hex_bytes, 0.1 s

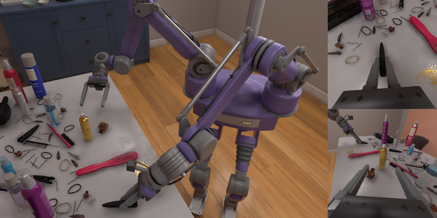R -308 663 880, -7 34 -94, -100 0 8, 80. L -128 736 457, -64 77 -2, -3 0 100, 16. Camera 767, 0 62 79, 100 0 0

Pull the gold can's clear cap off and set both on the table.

8008008008008008000007F88267FA7747FF8AFD64
